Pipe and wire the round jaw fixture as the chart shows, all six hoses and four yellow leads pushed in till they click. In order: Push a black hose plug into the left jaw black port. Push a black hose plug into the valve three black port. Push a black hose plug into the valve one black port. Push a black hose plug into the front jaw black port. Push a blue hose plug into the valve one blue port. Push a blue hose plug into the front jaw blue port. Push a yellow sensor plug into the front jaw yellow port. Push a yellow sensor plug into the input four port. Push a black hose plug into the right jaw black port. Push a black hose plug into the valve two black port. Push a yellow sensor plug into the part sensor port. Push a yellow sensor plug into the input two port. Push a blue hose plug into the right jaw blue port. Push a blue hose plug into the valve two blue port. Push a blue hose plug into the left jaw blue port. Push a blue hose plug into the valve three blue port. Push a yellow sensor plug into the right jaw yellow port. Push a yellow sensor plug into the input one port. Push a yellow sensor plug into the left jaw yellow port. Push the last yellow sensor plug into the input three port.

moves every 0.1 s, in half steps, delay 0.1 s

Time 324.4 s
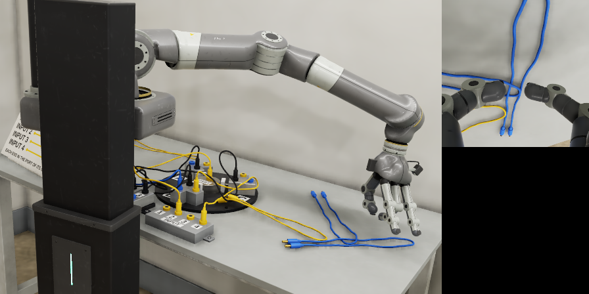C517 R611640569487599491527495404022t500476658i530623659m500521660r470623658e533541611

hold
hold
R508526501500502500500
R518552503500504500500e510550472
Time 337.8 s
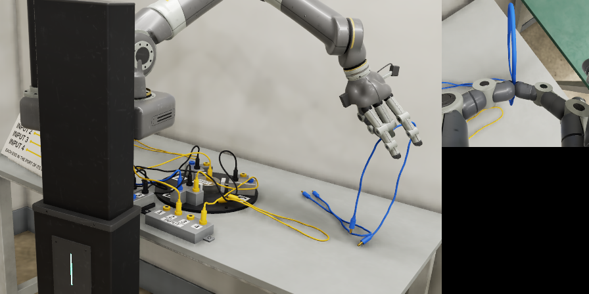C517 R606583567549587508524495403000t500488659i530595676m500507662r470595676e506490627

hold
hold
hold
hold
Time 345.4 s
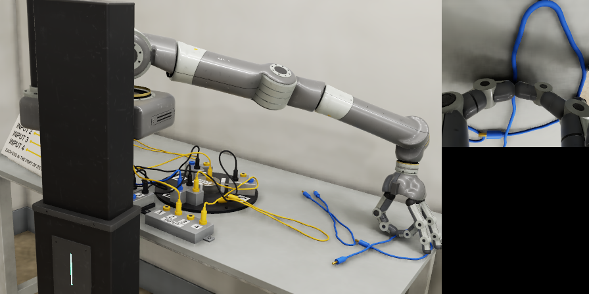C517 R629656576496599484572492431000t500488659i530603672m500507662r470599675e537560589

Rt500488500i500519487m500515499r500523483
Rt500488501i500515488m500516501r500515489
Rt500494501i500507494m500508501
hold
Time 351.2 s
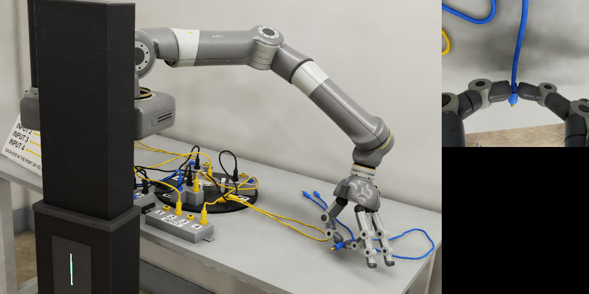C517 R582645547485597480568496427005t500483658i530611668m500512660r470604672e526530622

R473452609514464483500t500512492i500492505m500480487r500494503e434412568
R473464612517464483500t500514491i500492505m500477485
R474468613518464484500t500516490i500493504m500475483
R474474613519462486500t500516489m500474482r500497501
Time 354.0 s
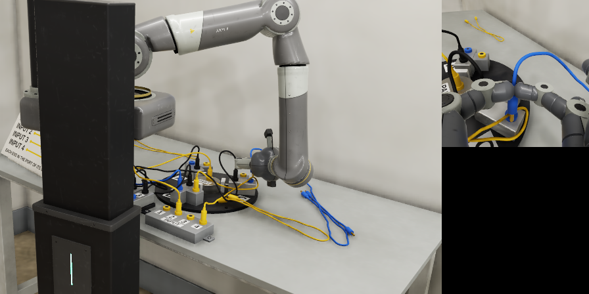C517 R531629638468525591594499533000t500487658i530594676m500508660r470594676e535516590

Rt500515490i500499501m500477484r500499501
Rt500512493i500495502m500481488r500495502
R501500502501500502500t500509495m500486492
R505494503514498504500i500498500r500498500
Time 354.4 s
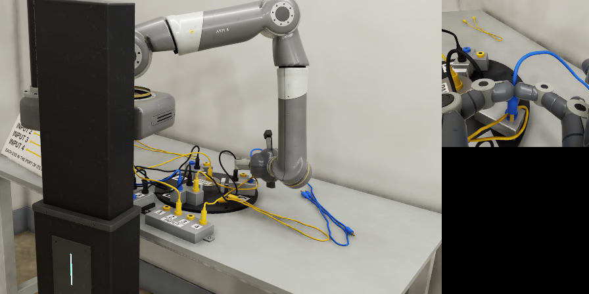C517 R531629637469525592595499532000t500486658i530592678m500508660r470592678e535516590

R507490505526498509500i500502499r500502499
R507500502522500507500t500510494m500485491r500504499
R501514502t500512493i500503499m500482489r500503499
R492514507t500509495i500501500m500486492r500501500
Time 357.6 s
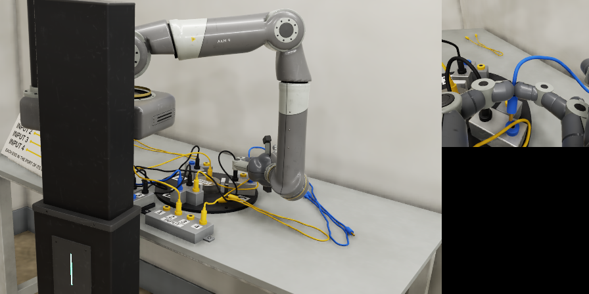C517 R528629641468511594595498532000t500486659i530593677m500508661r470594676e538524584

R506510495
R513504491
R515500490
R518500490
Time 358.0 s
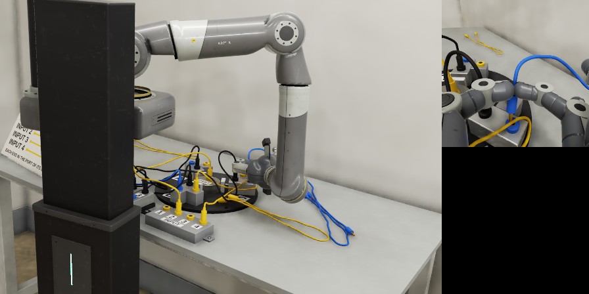C517 R530630640468511594594497533000t500486659i530594676m500508661r470594676e539525583

R519502489t500511493i500501500m500483489
R518502490i500499500
R513504491t500510494i500499500m500485491
R510508494
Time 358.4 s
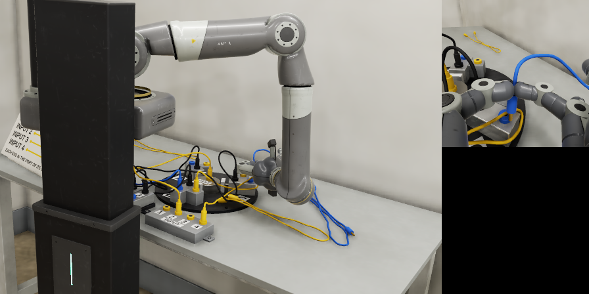C517 R534630637468511594594497533000t500486659i530594677m500508661r470594676e539526581

R512506495i500501500
R515502492
R513502491
R513500491
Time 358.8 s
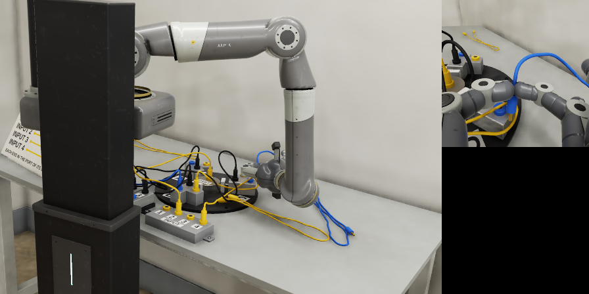C517 R537632636468511594594497533000t500486659i530594676m500508661r470594676e539528580

R509496495
R502492499
R494484502
R490478506
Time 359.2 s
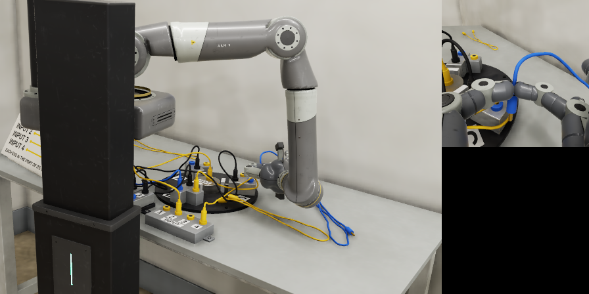C517 R538631635468511594595497533000t500486659i530594677m500508661r470594676e539526579

R482480513e495478515
R470490518e496488520
R470502518
R476508515
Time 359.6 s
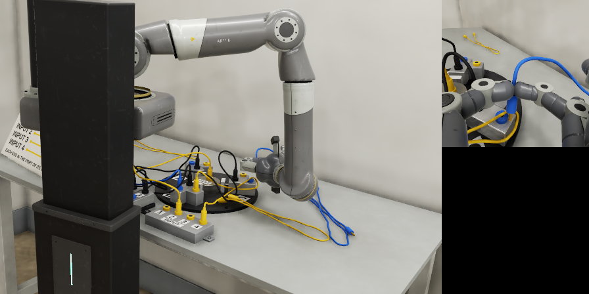C517 R533627638468511594595497532000t500486659i530594677m500508661r470594676e538523583

R485506508
hold
hold
R500500500
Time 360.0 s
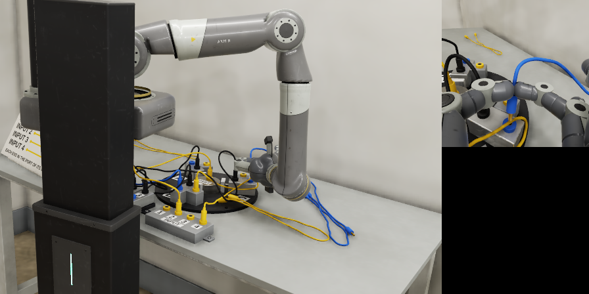C517 R531628639468511594595497533000t500486659i530594677m500508661r470594676e538524583

hold
R490498498502500499500
R479496494503500497500
R476500491
R479508492
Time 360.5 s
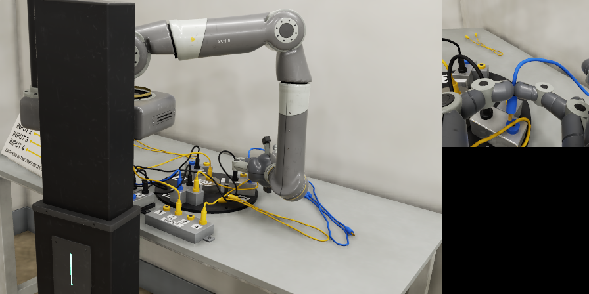C517 R528628639468510594595496532000t500486659i530594677m500508661r470594676e538523582

R486516496500500500500
R496520498
R506516495
R513506491
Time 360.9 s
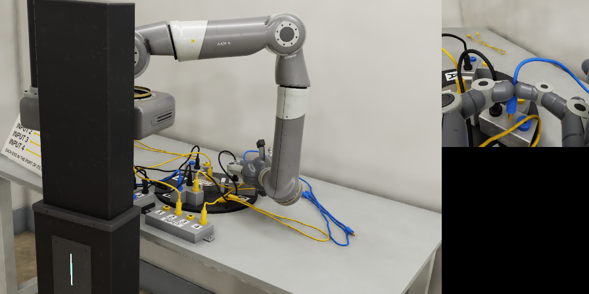C517 R526632638468510594595496532000t500486659i530594677m500508661r470594676e539527581

R519500486
R524500485
R528500486
R529500491e500502500
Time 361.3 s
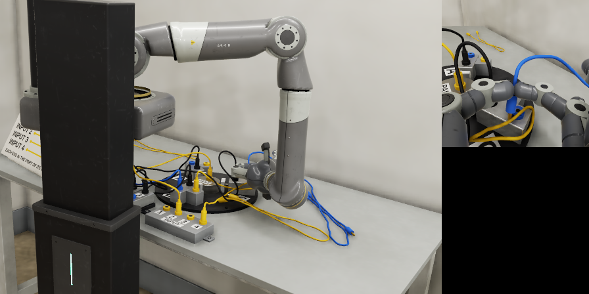C517 R530632635468510594595496532000t500486659i530594677m500508661r470594676e539528578

R527502495t500511493m500483489
R526502499t500513492m500480487
R516500500t500510493i500499500m500484490r500499501
Rt500510494m500485491
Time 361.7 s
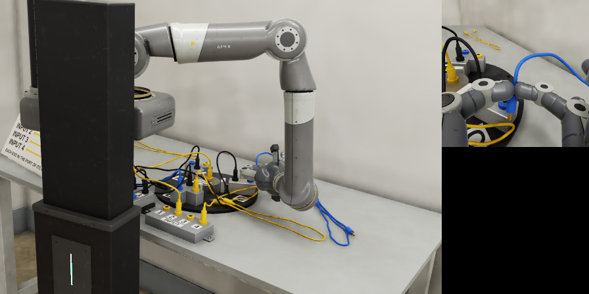C517 R536632634468510594595496532000t500486659i530594677m500508661r470594676e539529578

Rr500500501
Ri500501500
R501498502
R500488503
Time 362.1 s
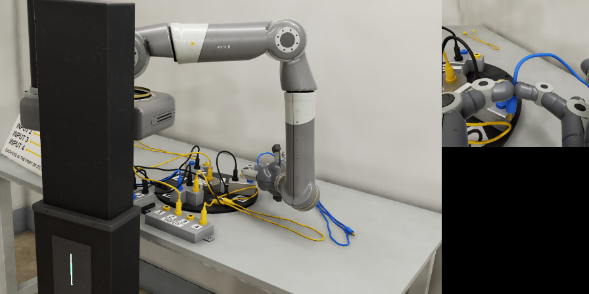C517 R536632634468510594595496532000t500486659i530594677m500508661r470594677e539529578

R495476504499502498500r500501499
R488476511
R480484520
R477494523
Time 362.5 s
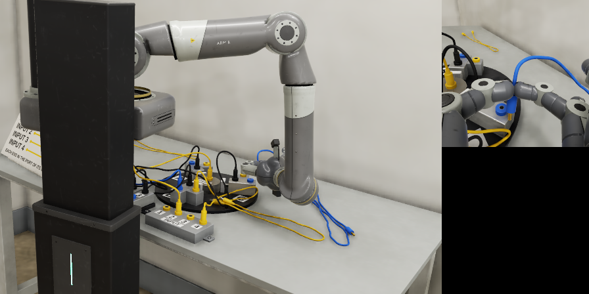C517 R535628635469511595595495531000t500486659i530594677m500508661r470595676e538523580

R482500521
R486504515
R491506508
hold
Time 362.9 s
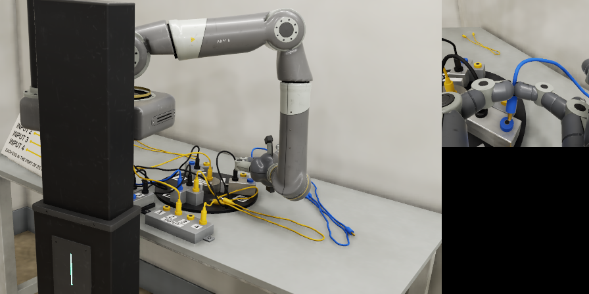C517 R531628639469511595595495531000t500486659i530594677m500508661r470595676e538523582

hold
hold
R498500494502498499500
R498502491502498496500
R499506496
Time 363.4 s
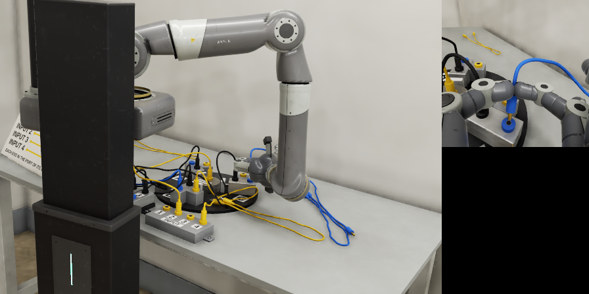C517 R530629639469510594595494532000t500486659i530594677m500508661r470595676e538524581

R497510503
R498510507
R500510506
R498508501
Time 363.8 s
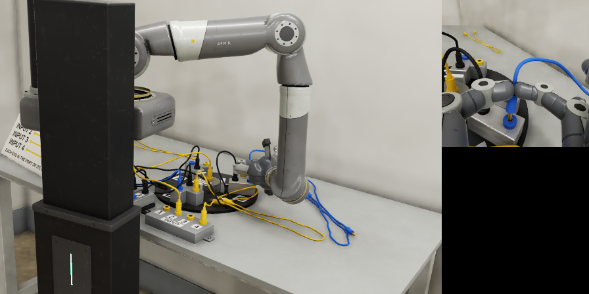C517 R530631639469511594594493532000t500486659i530594677m500508661r470595676e539526582

R499504498
R502502493
R504502489e502506499
R504504486t500511493m500484490r500499500
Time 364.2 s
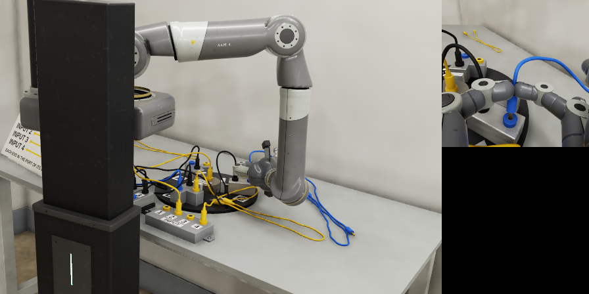C517 R530631639469510594594493532000t500486659i530594677m500508661r470595676e539527581

R504506486t500512492m500481488
R504506486t500514491m500479486
R504506489t500516489m500476483
R503510492t500518488m500474481
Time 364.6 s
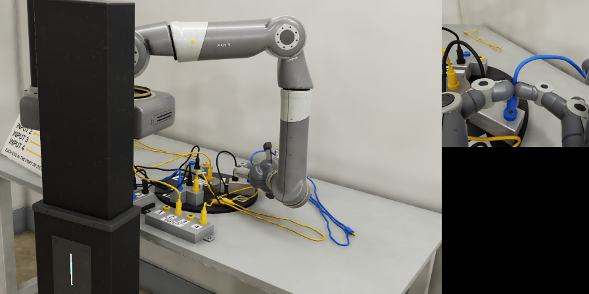C517 R531632636469510594594493532000t500486659i530594677m500508661r470594676e539528580

R502512493t500519486m500472478
R500514494
R502514496m500471478
R502512496
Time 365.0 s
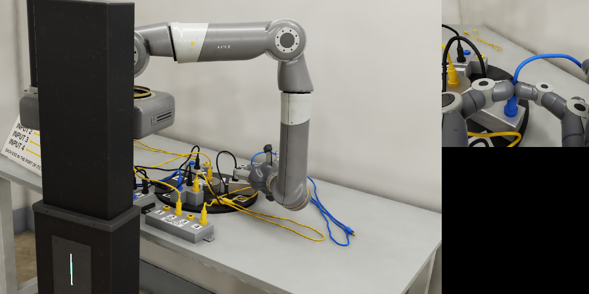C517 R531634636469510594594493532000t500486659i530594677m500508661r470594676e540530580

hold
hold
R502508493
R502510493
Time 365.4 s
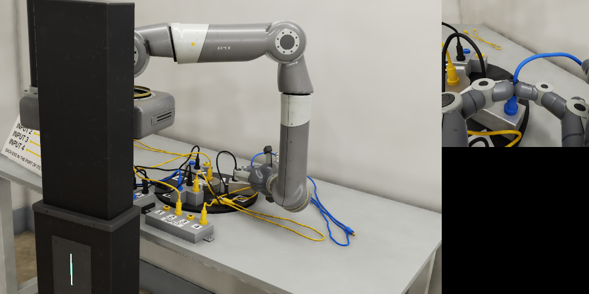C517 R531634636469510594594494532000t500486660i530594677m500508661r470594676e540530579

hold
hold
R500506494t500517488i500503498m500474481r500503499
R500502494t500506494i500515492m500489490r500514493
Rt500494497i500522487m500507497r500522487
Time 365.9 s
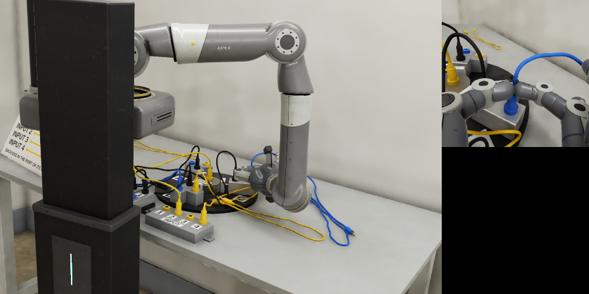C517 R531634636469510594595494532000t500486660i530598675m500508661r470598675e540530579

Rt500490499i500521486m500513499r500518489
Rt500489500i500516489m500515500r500516489
R502498499t500493500i500511492m500510501r500511492
Rt500497500i500506495m500504500r500508493
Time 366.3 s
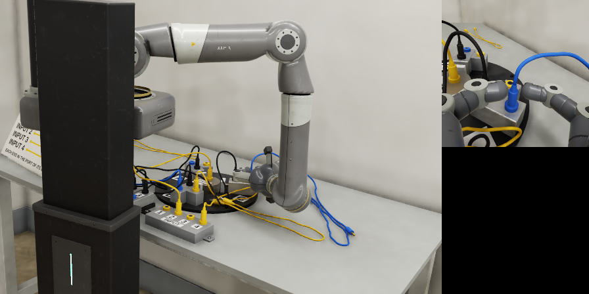C517 R531634635469510594594493532022t500477658i530623659m500522660r470621660e540530579

R500498497
R507496475m500499500
R516490454r500503497
R519476443r500503497
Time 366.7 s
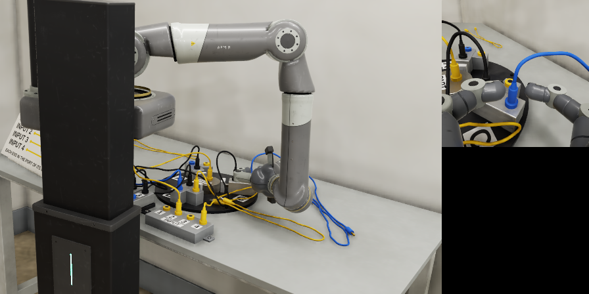C517 R533633630469511594595493532023t500476658i530624657m500522660r470620661e540529576

R517462443499502498500r500503497e495462476
R506436447490508495500e484422500
R496414450482514492500r500506495e470380511
R490412453475520490500
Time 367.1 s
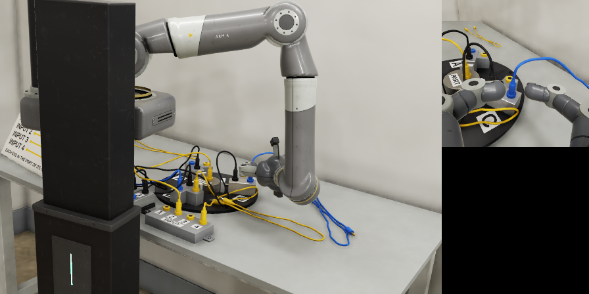C517 R535620618476519595596492526022t500476658i530624657m500521660r470619662e536511574

R487422455470526489500
R500440457467532492500
R520462456468538496500
R541482453472542501500
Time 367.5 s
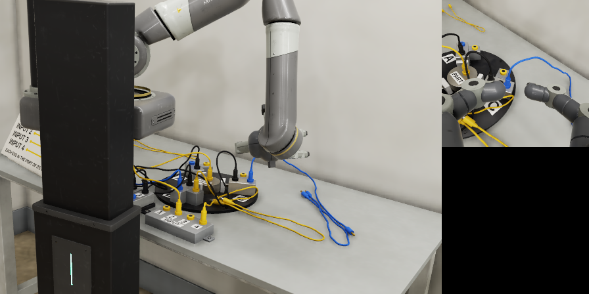C517 R536607608501543590599490503022t500476658i530624657m500521660r470624657e523485580

R559496452473544505500e467464547
R570506452474546510500
R577514454477548510500
R583520452479548513500
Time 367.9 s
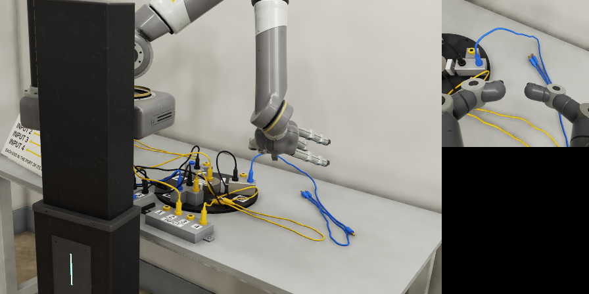C517 R551608597527560575595494470022t500476658i530624657m500521660r470625657e517480590

R589526449481550514500
R590528454482550516500
R588528455485550516500
R584528456486552517500
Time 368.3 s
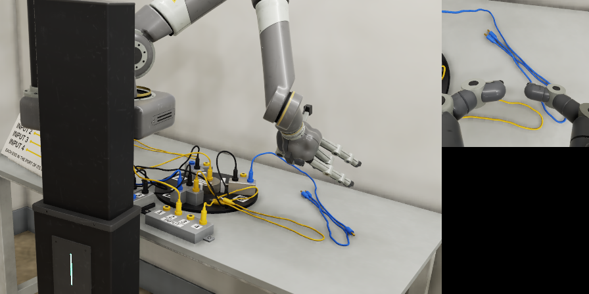C517 R571614585542573554579500438022t500476658i530624657m500521660r470625657e517485602

R578526459486552517500
R571524462488552516500
R563522466489552518500
R556520470490552519500e492538558
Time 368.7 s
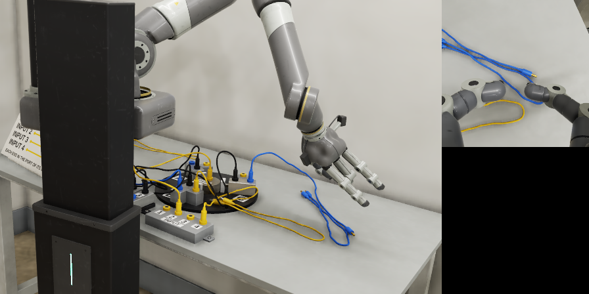C517 R586619575547583531549504413022t500476658i530624657m500521660r470625657e517492613

R550518472490552519500
R540516476492550518500
R528512481493548517500
R522508483495546515500
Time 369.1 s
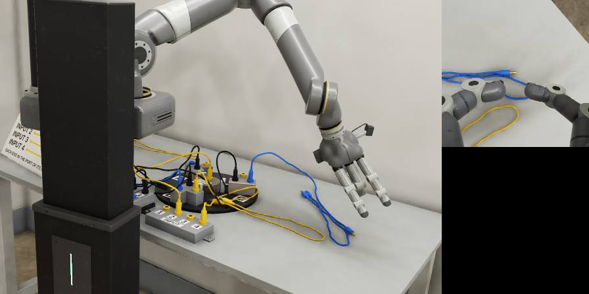C517 R595622569542590509512505401022t500476658i530624657m500521660r470625657e516498622

R514506488495546515500
R508504491495546515500
R503504492496548517500e495546536
R502504490499550520500e501558534
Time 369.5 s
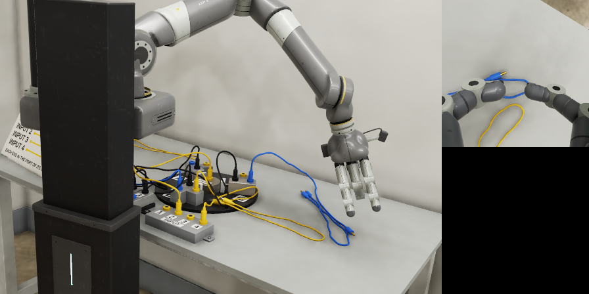C517 R596623566531595494475502403022t500476658i530624657m500521660r470625657e514506629

R501506492500552518500e509554519
R501508492502550517500
R501512492505540514500
R501514492504530510500
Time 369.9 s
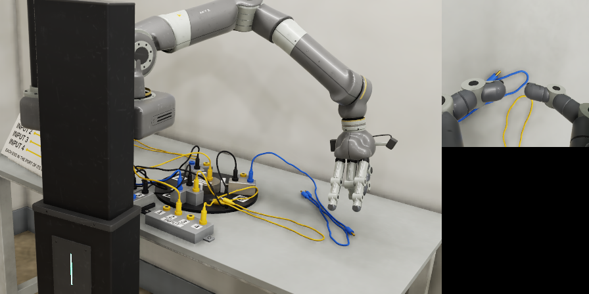C517 R596625564515598487442498418022t500476658i530624657m500521660r470625657e517516631

R500508497501516504500
R500502500
hold
hold
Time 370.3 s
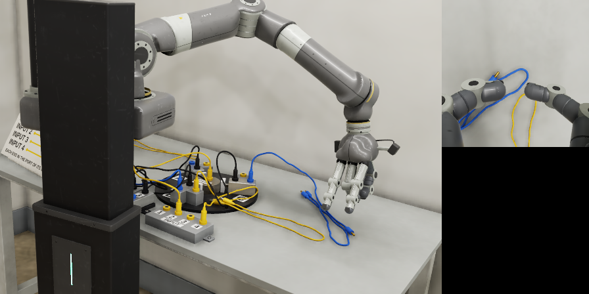C517 R596626563512598487437497423022t500476658i530624657m500521660r470625657e518518630

R500500506502486506500
R499500514505470512500
R499504520505458514500e513488478
R498510523504450517500
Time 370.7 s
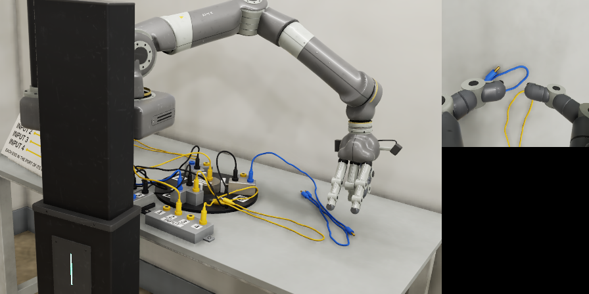C517 R596626566507599491454495412022t500476658i530624657m500521660r470625657e520516627

R498510523503448519500
R500510521501448520500
R502510517500448518500
R502510514500448516500
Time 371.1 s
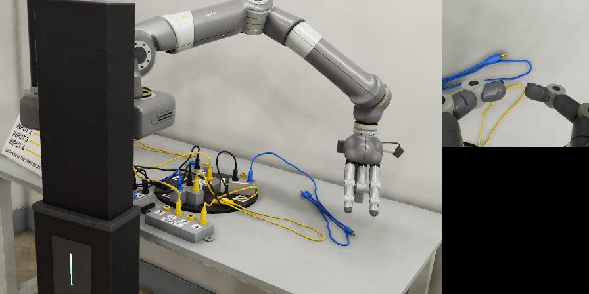C517 R596629571496600493493492401022t500476658i530624657m500521660r470625657e523515622

R504508510499448514500
R505508509496448514500
R505508509496446514500
R505506509496446511500
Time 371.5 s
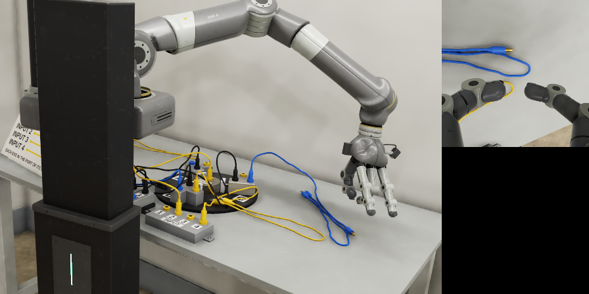C517 R597631573489599487535492407022t500476658i530624657m500521660r470625657e525516619

R505506506495446510500e501506502
R505506506495446510500e497508508
R504506507494448508500
R504504507494446508500
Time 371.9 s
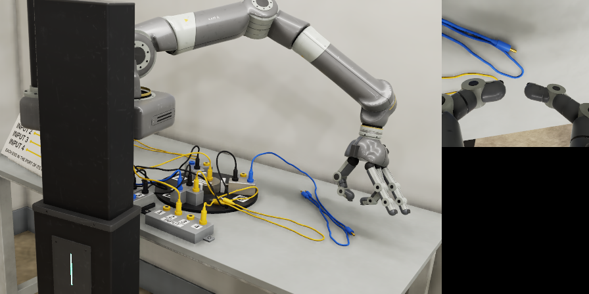C517 R598632574489597479571493430022t500476658i530624657m500521660r470625657e525517620

R501504510492446507500
R501504513494446505500
R499502514495446504500
R496502514495446504500
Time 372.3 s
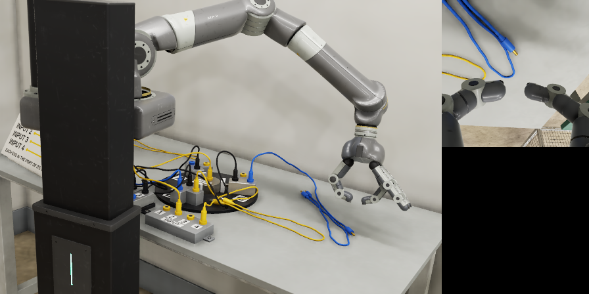C517 R598633576495596472594494466022t500476658i530624657m500521660r470625657e522514623

R495502515495446504500
R495506518497444503500
R493514519498446501500
R492526518497448503500
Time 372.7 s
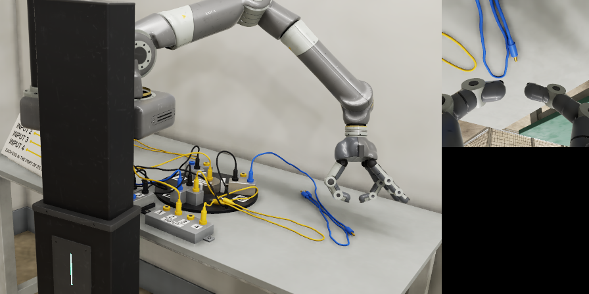C517 R597635580506595470600496508022t500476658i530624657m500521660r470625657e519508624

R495542512497462503500
R498550507498478501500
R498534501500490500500
R498510501
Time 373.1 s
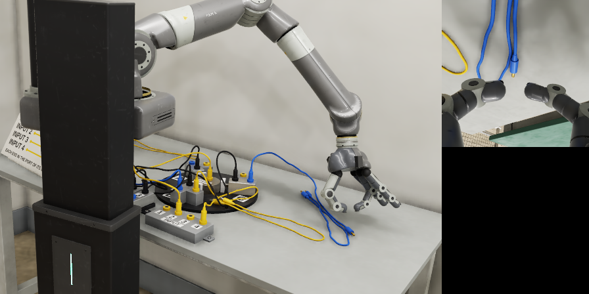C517 R597643582511595470596498528022t500476658i530624657m500521660r470625657e520510624

hold
hold
R508522488500504500500t500498500m500502500
R514542480500506500500
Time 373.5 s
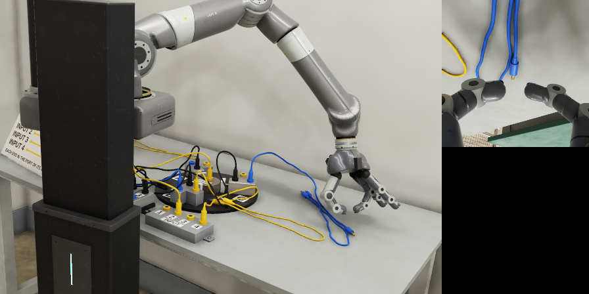C517 R597645581511595470596498527023t500476658i530624657m500522660r470625657e521512623

R512550484500504500500
R510542494
R515528505502492499500
R523516514502482499500
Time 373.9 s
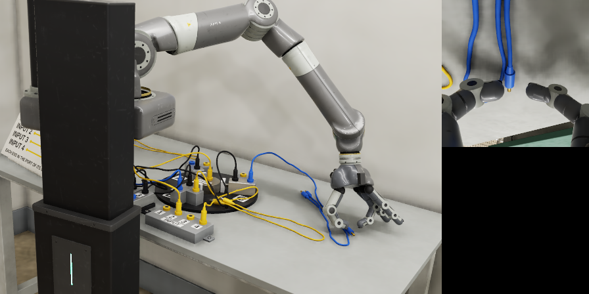C517 R600654579511595470596498528026t500474658i530624657m500523660r470625657e525520621

R526510515500478500500
R525506513500480500500
R515504511
hold
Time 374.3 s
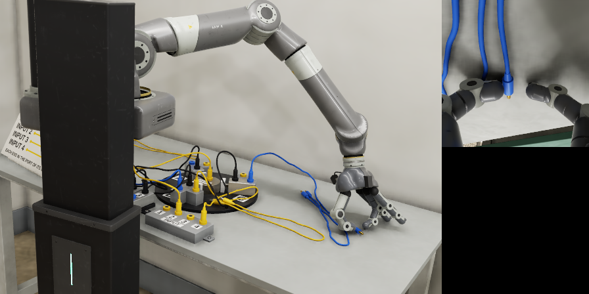C517 R605656582514595472592498540026t500474658i530624657m500523660r470625657e526522619

R500500500
hold
hold
R491500502500496500500
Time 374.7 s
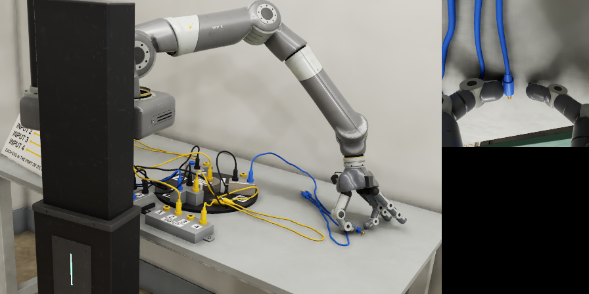C517 R605656582514595472592498540026t500474658i530625657m500523660r470625657e526522619

R481502506500492500500
R484502509500490500500
R489504512500492500500
R495506510500496500500
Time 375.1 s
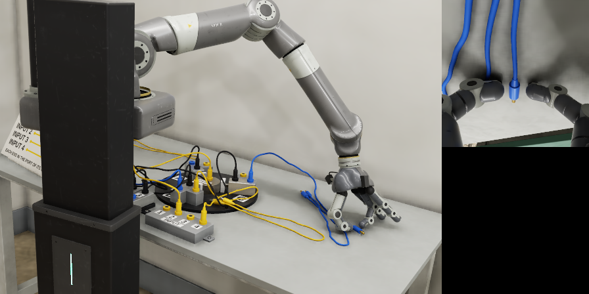C517 R602656584516595473589497546026t500474658i530625657m500523660r470625657e525519620

R497506503
hold
hold
Rt500505500m500495500
hold
